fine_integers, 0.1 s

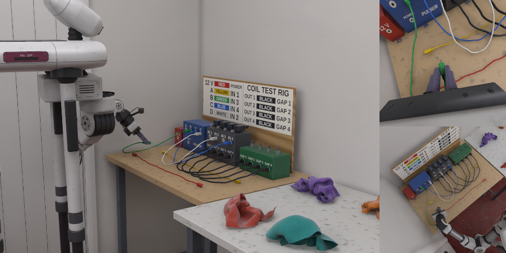R 565 437 86, 64 -8 -77, -12 -99 0, 13. Base. Camera -157 -1826 617, 38 90 -19, 92 -39 0
56477,43692,8580,29109,-1771,10542,1297,0,0,0

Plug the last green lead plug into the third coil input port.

59194,41100,12880,29276,-1141,10603,0,0,-3,-2
